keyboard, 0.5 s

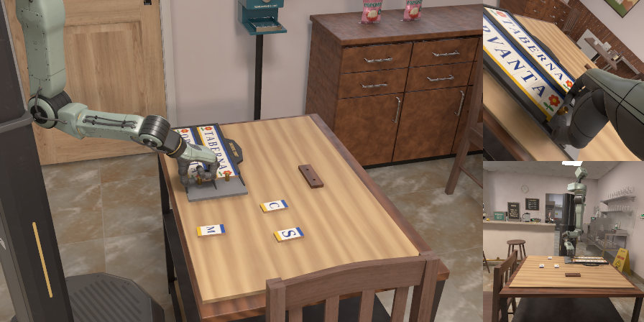R -112 911 1362, 6 100 3, 87 -7 48, 16, tips 23 31 129, 23 80 130, 8 53 82, -13 49 74. Base. Camera 944, 1 52 85, 100 -1 0

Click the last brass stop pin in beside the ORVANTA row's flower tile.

> x1 thumb 1 1 1 index 0 -2 0 middle 0 -2 5 ring 0 -1 2
